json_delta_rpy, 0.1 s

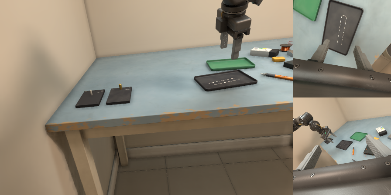R 412 -439 299, 68 73 -7, 69 -67 -28, 110. L 600 18 133, 29 -12 -95, -96 -3 -29, 60. Base. Camera -32 379 323, 89 -11 -44, -17 -98 -11

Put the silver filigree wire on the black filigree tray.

{"left": {"position": {"x": -1.2, "y": -0.2, "z": 1.8}, "rotation": {"roll": -0.1, "pitch": -0.2, "yaw": -0.4}}}
